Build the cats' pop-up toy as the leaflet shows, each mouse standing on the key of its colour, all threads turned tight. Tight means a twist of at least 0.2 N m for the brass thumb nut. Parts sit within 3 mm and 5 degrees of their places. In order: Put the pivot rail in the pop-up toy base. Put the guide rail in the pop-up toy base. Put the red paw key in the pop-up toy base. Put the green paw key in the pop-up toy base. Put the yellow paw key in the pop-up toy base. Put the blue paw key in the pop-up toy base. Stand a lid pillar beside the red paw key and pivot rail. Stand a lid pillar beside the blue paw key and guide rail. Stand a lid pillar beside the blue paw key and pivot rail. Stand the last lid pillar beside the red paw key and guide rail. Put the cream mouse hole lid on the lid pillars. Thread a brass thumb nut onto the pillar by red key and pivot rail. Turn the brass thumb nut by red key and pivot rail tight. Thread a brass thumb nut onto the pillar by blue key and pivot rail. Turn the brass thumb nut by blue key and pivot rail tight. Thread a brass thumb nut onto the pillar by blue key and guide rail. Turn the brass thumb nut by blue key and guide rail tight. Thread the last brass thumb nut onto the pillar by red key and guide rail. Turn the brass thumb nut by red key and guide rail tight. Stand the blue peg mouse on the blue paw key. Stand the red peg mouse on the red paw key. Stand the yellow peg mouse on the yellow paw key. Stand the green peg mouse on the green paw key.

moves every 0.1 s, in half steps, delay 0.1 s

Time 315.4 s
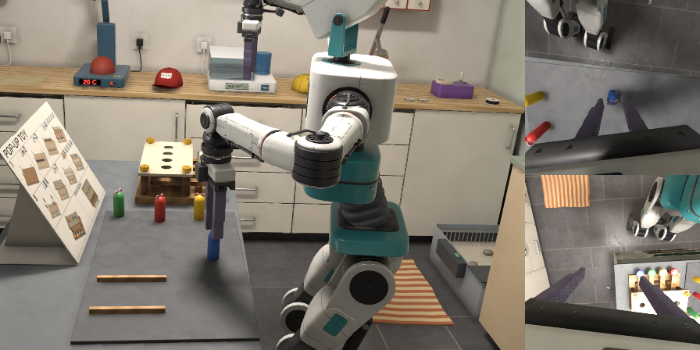C520 R492593745500600500490500401128e559544772 L478651569501600500536500407042e526583511

L500514500
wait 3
L500500500500500500460
L500500500500500500460
L500500500500500500460
hold
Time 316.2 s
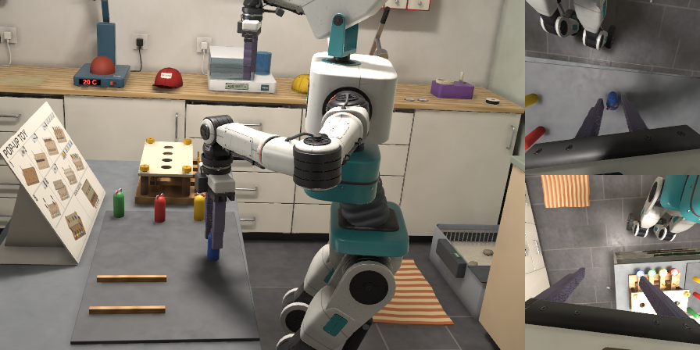C520 R492593745500600500490500401128e559544772 L478656569500600500536500407042e526584511

hold
L500500500500500500472
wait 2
L500494500
L500486500
L500480500
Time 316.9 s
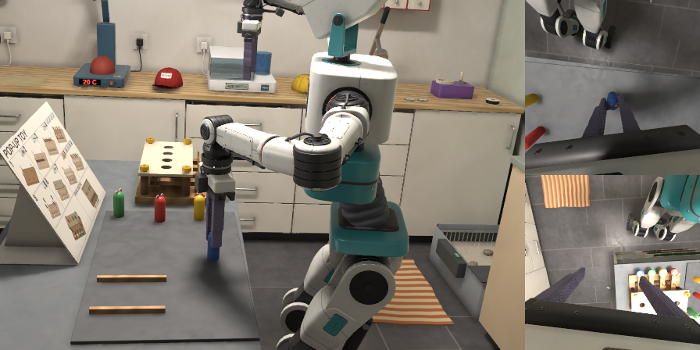C520 R492593745500600500490500401128e559544772 L478655569500600500536500407026e526584511

L500476500
L500482500
L500492500
hold
hold
